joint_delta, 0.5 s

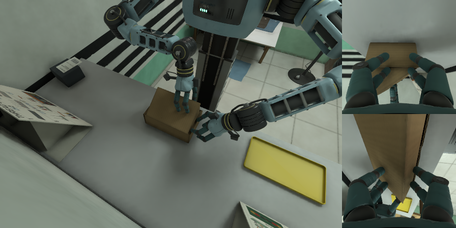R joints 66 24 -86 113 54 -79 -93, 401 30 120, 24 23 -94, -97 -1 -24, 55, tips 19 -36 131, 19 36 132, -19 33 131, -19 -33 131. L joints 74 54 -102 99 -67 42 27, 449 115 77, 1 -63 -78, 100 1 0, 39, tips 19 28 131, 19 -28 131, -19 -27 131, -19 28 131. Torso joints 792. Base. Camera 793 178 653, -50 -28 -82, -48 88 -1

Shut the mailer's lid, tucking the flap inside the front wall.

R470492518457621492464487t500507500i500490498m500491498r500509499 L500495495498491496507501t500500500i500500500m500498501r500502501 T499 B500500500
